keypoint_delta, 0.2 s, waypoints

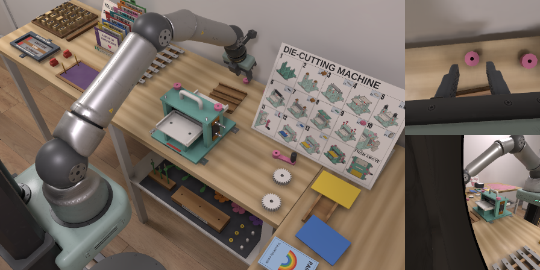R 110 931 1134, 22 93 28, 78 1 -63, 41. Camera 981, -4 74 67, 100 5 0

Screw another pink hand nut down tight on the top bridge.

R501505502501499499501499499
